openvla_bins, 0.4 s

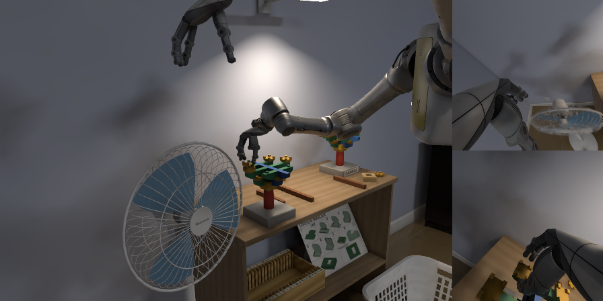R 85 32 1366, -6 97 24, -59 -23 78, 45, tips 14 20 134, 26 81 135, 7 81 135, -11 44 71. L -43 -210 798, 5 97 26, 94 4 -35, 104, tips 9 10 133, 25 -112 135, 6 -113 135, -11 -113 131. Base. Camera 629, -5 -97 -26

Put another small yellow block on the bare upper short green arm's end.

126 96 119 128 128 128 112 128 128 128 128 128 128 128 128 128 128 128 128 128 128 128 128 128 128 255 128 128 128 128 128 128 128 128 128 128 128 128 128 128 128
